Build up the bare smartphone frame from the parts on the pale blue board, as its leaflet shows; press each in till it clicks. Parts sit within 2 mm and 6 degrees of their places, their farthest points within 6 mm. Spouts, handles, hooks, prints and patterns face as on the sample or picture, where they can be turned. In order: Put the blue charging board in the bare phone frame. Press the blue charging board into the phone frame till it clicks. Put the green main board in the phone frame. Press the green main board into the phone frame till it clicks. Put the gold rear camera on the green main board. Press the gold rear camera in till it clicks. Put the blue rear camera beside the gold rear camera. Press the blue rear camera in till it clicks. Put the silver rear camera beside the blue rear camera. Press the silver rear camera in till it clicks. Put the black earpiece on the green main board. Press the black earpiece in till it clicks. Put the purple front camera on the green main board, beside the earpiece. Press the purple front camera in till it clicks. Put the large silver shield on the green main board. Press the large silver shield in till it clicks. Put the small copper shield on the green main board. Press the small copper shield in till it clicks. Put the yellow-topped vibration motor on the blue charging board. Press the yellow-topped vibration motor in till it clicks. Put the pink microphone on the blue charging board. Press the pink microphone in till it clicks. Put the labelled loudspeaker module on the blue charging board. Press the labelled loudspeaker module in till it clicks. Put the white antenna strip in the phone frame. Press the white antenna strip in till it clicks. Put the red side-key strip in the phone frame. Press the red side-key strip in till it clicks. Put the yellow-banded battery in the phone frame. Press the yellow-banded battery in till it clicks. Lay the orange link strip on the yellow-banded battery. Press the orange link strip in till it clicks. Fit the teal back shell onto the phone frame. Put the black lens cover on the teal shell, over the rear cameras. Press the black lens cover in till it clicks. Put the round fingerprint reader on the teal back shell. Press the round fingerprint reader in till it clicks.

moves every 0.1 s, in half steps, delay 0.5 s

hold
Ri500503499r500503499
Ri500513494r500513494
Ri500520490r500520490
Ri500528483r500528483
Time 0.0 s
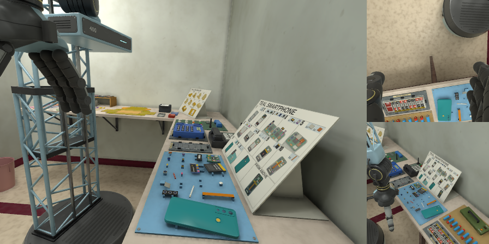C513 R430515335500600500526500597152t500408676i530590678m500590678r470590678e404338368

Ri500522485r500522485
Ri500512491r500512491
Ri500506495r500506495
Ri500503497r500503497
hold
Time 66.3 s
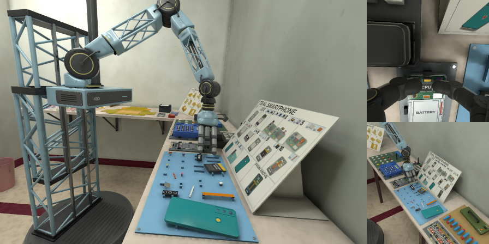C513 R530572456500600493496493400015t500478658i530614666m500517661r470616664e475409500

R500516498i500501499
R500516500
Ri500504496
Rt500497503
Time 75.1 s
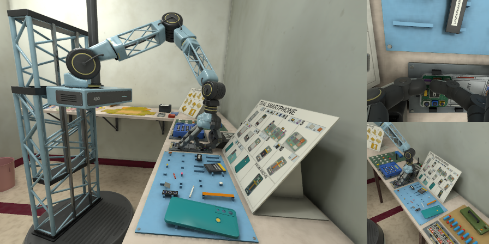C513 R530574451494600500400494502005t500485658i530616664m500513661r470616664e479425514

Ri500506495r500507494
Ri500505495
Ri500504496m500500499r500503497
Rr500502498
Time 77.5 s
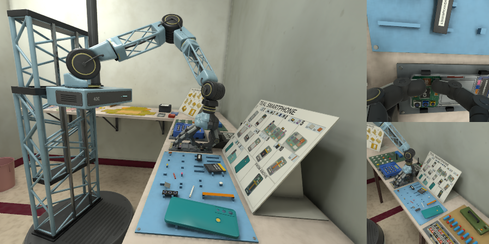C513 R525574450489599500401489502008t500485655i530625657m500516660r470624657e479426516

R498490502t500489507
R492478488t500488507
R481472463500500500500
R468476432500500498500t500500499
R455486408501500496500t500504496
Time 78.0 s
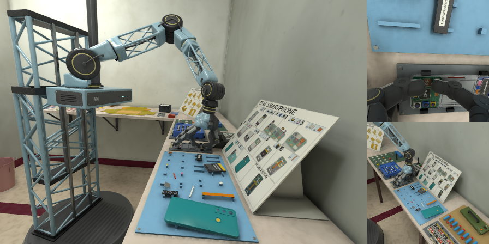C513 R525574450489599500401489502008t500485655i530625657m500516660r470624657e479426516

R446496392501500496500t500505496e519480431
R442500383499502496500
R440500380499502496500t500502499
R438500380499500496500
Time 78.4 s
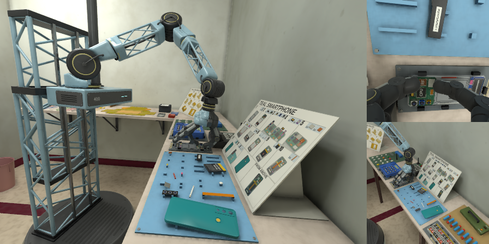C513 R524571449488599500401488502020t500475661i530625657m500518660r470624657e478423514

R440498380499500496500e515488403
R440498382499500496500e513494403
R443500385499500496500e509496404
R447500396499502496500e505498411
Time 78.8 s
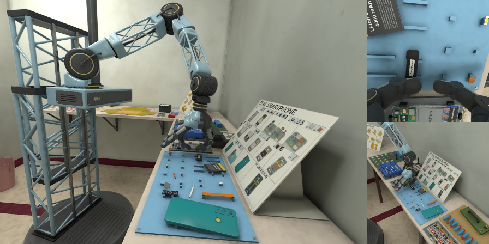C513 R513568428491600500400491502018t500477658i530625657m500519660r470624657e481418498

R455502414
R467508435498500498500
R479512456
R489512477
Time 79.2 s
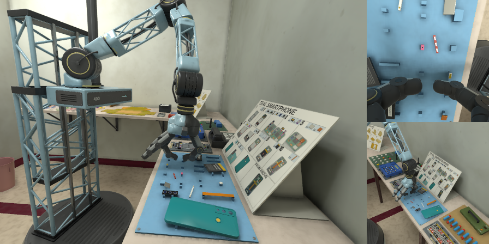C513 R500568402495600500400495503017t500479658i530625657m500519660r470624657e484414476

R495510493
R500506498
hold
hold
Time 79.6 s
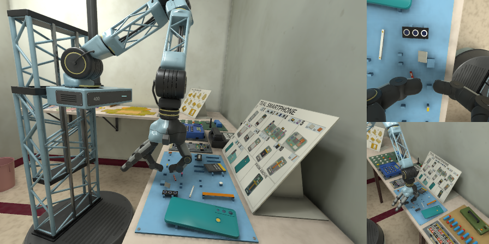C513 R488569380498600500400498503017t500479658i530625657m500519660r470624657e485415458

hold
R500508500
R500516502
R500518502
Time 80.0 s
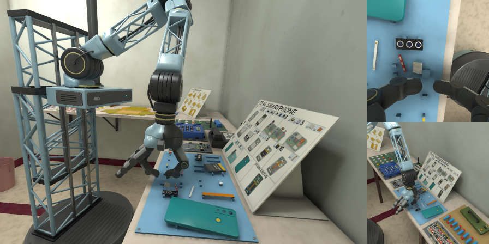C513 R487571377498600500400498503017t500479658i530625657m500519660r470624657e486416455

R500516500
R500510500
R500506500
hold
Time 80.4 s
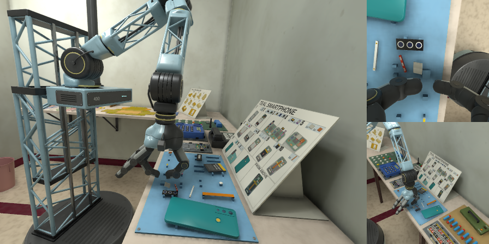C513 R487572377498600500400498503017t500479658i530625657m500519660r470624657e486417454

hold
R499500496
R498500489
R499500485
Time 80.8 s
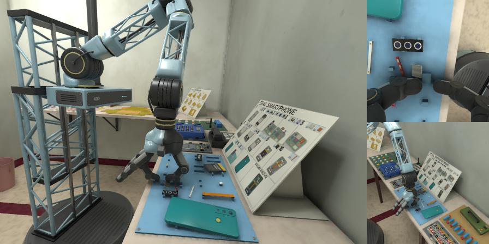C513 R487575377498600500400498503017t500479658i530625657m500519660r470624657e487418453

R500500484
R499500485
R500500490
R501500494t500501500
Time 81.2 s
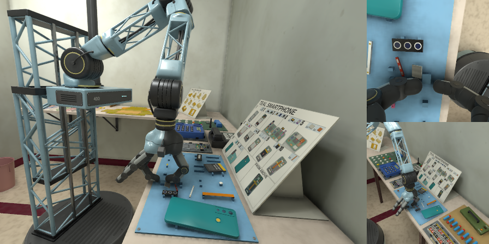C513 R487576377498600500400498503017t500479658i530625657m500519660r470624657e487419453

hold
hold
hold
R500486500e498496508
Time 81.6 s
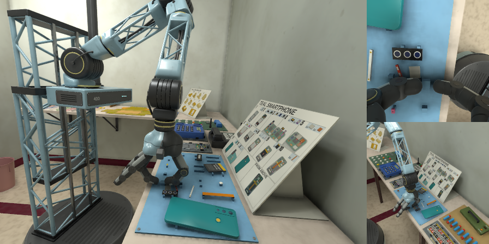C513 R487576373498600500400498503017t500479658i530625657m500519660r470624657e487420450

R503476495500500498500e494488509
R516478481500500492500
R526488467501500488500
R522498472500500490500
R513504487499500494500
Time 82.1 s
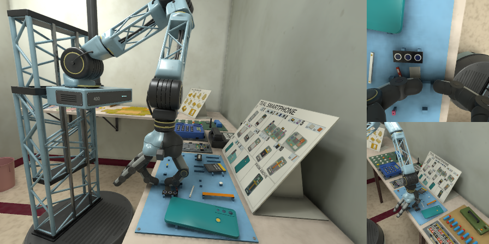C513 R487576373498600500400498503016t500479658i530625657m500519660r470624657e487420450

hold
R500500498
hold
hold
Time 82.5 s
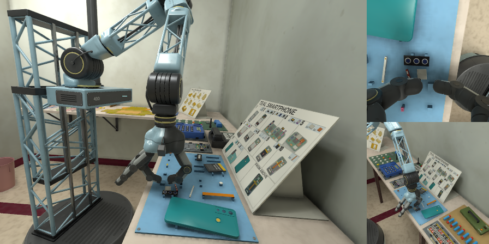C513 R490572369503600500400503503016t500479658i530625657m500519660r470624657e485417448

R500508500
R500516500
R500516500
R500512500
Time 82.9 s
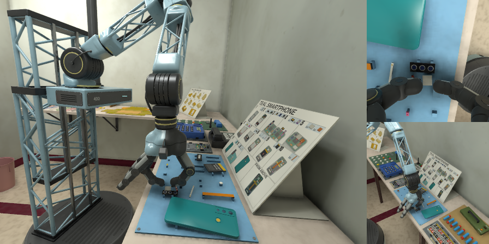C513 R492572367506600499400506503016t500479658i530625657m500519660r470624657e485417445

hold
R500504500
hold
R498500500
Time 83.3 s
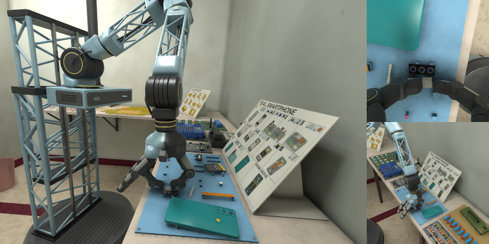C513 R492574367506600499400506503016t500479658i530625657m500519660r470624657e486418444

R496500499501500504500
R492500500501500506500
R491502502500500510500
R490500500500500510500
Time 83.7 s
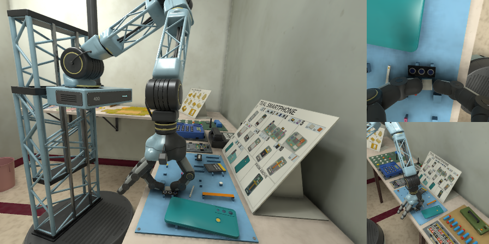C513 R492576367506600499400506503016t500479658i530625657m500519660r470624657e486419444

R494500499500500508500
hold
hold
Rt500501500m500499500
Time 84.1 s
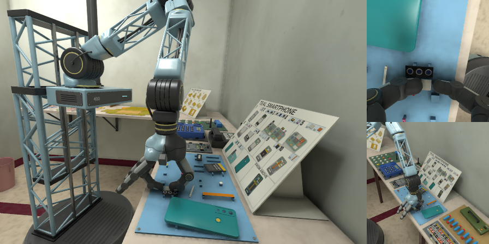C513 R491576367502600500400502503016t500479658i530625657m500519660r470624657e487420444

Rt500505500m500495500
hold
Rm500495500
Rt500500499i500499501m500499499
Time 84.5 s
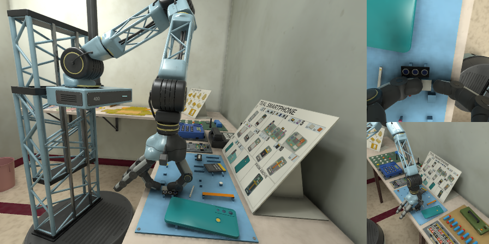C513 R489576367498600500400498503016t500479658i530625657m500519660r470624657e489423447

Ri500497503m500498499r500497503
Ri500496503r500496503
Rt500501499i500496503m500497499r500495504
Ri500497502m500498499r500495504
Ri500495504
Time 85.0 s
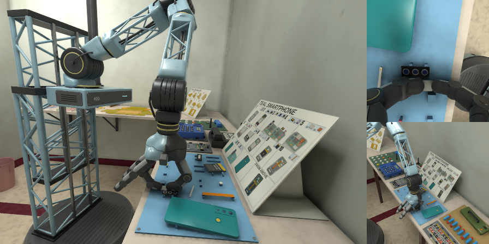C513 R489576367498600500400498503011t500482658i530625657m500516661r470624657e489423447

hold
R500498500r500497502
R500490500
R500482502
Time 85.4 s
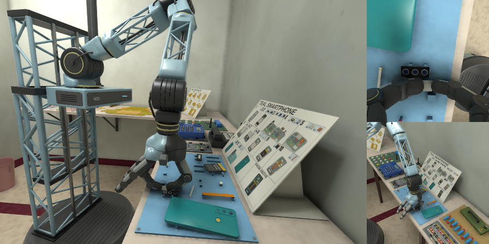C513 R489576367498600500400498503011t500481658i530621660m500515660r470620660e489423447

R504468511
R511460527
R523468556e491478559
R533486583e495486577
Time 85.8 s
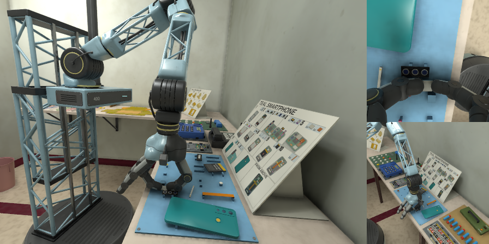C513 R489576367498600500400498503011t500481658i530617664m500515660r470617663e489423447

R542496599e496490585
R544498608
R543500612500500502500
R543502612
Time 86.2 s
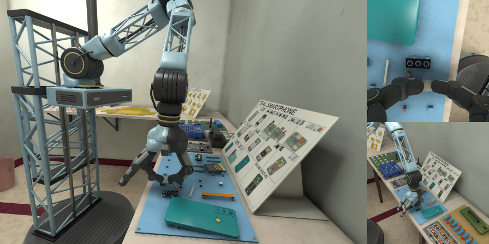C513 R491569369498600500400498503011t500481658i530616664m500515660r470615664e487418452

R544502610e485502587
R544500610502500500500e483504586
R545500610
R545500610502500502500
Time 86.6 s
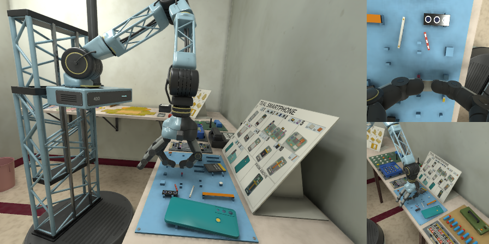C513 R498567387498600500400498503011t500481658i530616664m500515660r470615664e485415470

R544502610
R544502610e475510576
R539500601
R534500587
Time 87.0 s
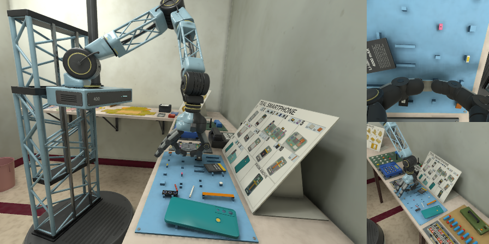C513 R509567414497600499400497503011t500481658i530616664m500515660r470615664e482415489

R528506570
R519514551
R512514529
R506512511
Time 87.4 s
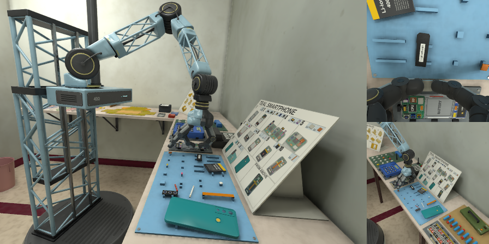C513 R519568438495600500400495504011t500481658i530616664m500515660r470615664e477417507

R502506502
hold
R500500500500500500500
hold
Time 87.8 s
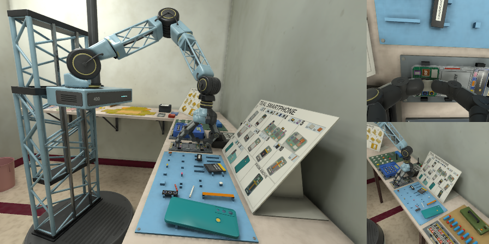C513 R525569453496600500400496504011t500481658i530616664m500515660r470615664e474419516

hold
R498506498500502500500
R498514498500504500500
R498514498500504500500
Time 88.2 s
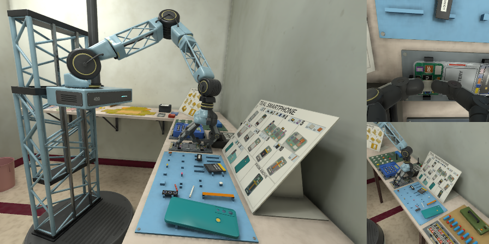C513 R526571456496600500400496503011t500481658i530616664m500515660r470615664e474420517

R500508498
hold
R500502500
hold
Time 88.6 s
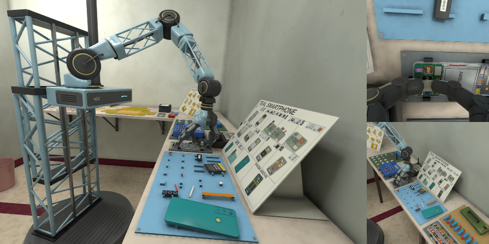C513 R526572455495600500400496505011t500481658i530616664m500515660r470615664e475421517

hold
Rt500501500
Rm500499500
Rt500499500m500501500
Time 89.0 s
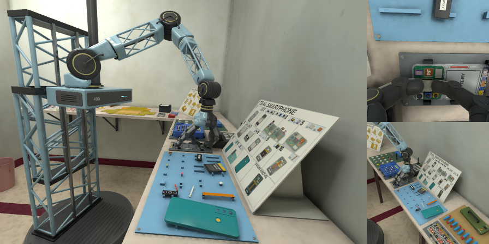C513 R526573455496600500400496506011t500481658i530616664m500515660r470615664e476422517

hold
Rt500498500m500502500
Rt500498500
Rt500498500
hold
Rt500498501
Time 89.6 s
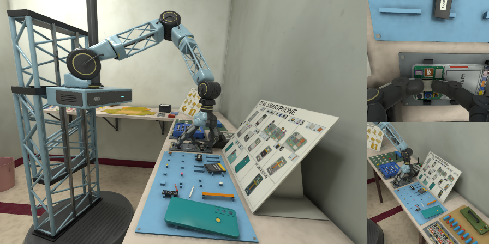C513 R526573455496600500400496506011t500482657i530616664m500516660r470615664e476422517

Rt500498501
hold
R500498500t500498501
R500494500
R498490500t500499501i500501499m500501500r500501499
R494492501502500502500t500501500i500505496r500505496e498502510
R487498503501500506500i500507495r500507495e499508512
R480500508500500510500i500507495
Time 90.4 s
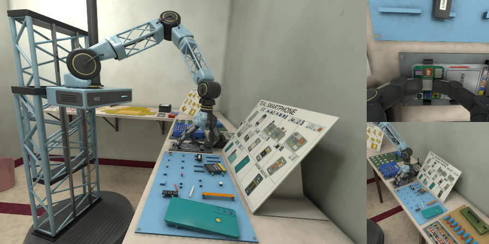C513 R526573455496600500400496506015t500479657i530616664m500517660r470615664e476422517

R476500509499500512500r500504497
R482506506500500508500i500502498r500503498
R493512503
R500514500i500503497
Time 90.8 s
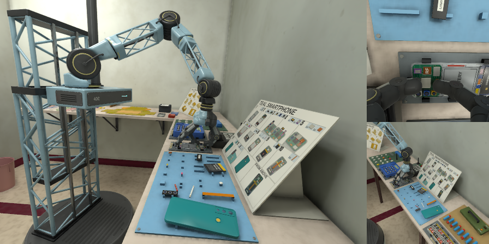C513 R525572455494600500400494506017t500478658i530618662m500518661r470618662e475422518

R500516500t500500501
R498520500
R496522499
Rt500497504
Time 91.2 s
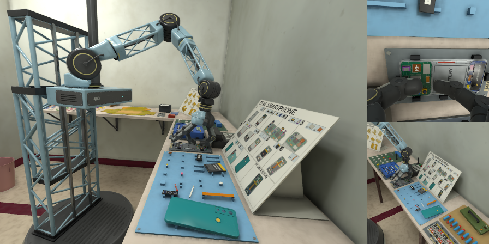C513 R521572457488599500401488506016t500479658i530622659m500518661r470623658e475423520

Rt500496505
Rt500496506
Rt500495507
Rt500497506i500503497m500498500
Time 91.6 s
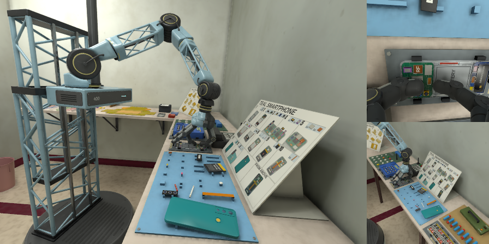C513 R522574457489599500401489506013t500482655i530622659m500518661r470625657e476424519

R494508499t500497504i500502498m500498499
R492494498t500498503i500500499m500497499r500498502
R487474493i500499500r500496503
R477456483500502502500t500500501i500505496m500500501r500500499
R455460462500504498500i500509492m500501500r500502498e481458484
R433476442501506494500i500509492e487454466
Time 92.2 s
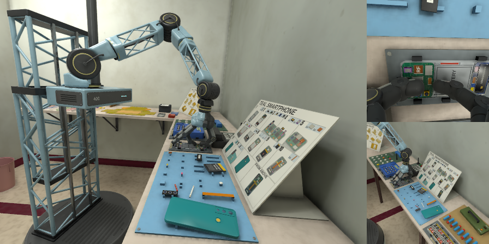C513 R522574457490600500401490506013t500482655i530622660m500518661r470625657e476423519

R419490431499506494500i500504496
R415496428499506494500
R422500434499506494500i500502498
R431502442499506496500i500503498
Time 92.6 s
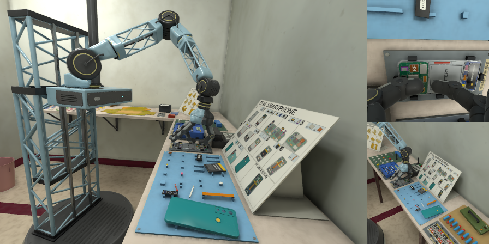C513 R519569455489599500401489506012t500480657i530617663m500516660r470621660e473419519

R444506455498506498500
R460512467498504498500e509496469
R478514481
R490512492
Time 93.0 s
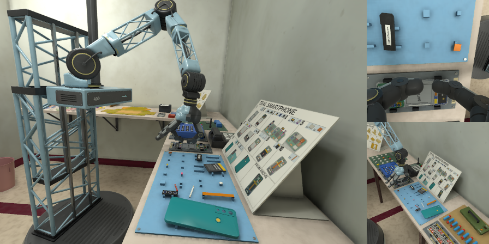C513 R502566442494600501401494511013t500481658i530622659m500517660r470625657e471409508

hold
hold
hold
R500510500
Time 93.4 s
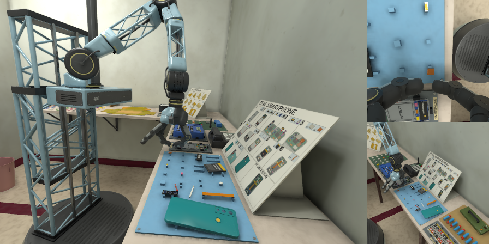C513 R491567432497600500401497514013t500481658i530624658m500517660r470625657e472405497

R500520498
R502522498
R502518500
R500512502
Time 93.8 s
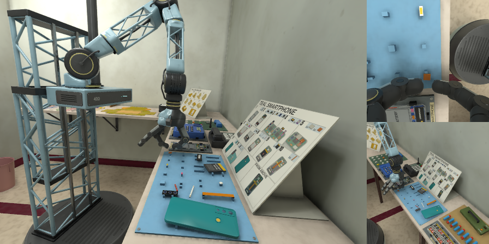C513 R489569431497600500401497514013t500481658i530625657m500517660r470625657e473406496

R500506500
hold
hold
hold
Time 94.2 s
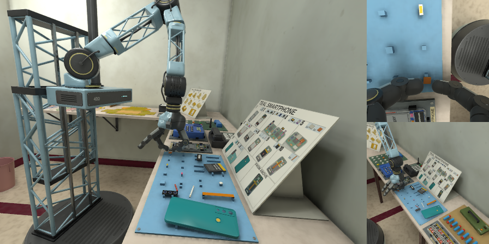C513 R489572430497600500401497514013t500481658i530625657m500517660r470625657e475408495

Rt500503500m500497500
Rt500505500m500495500
hold
Rt500504500m500495500
Rt500500499m500498499
R500502500i500496503r500496503
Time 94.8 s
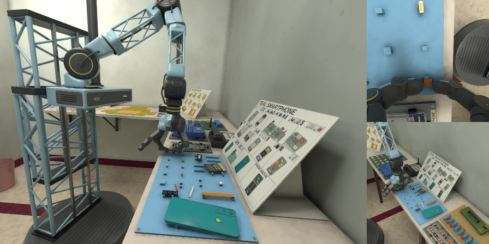C513 R489574430497600500401497514013t500481658i530625657m500517660r470625657e476409495

Ri500494505r500494505
Ri500494505r500494505
Rr500495504
Ri500496503
hold
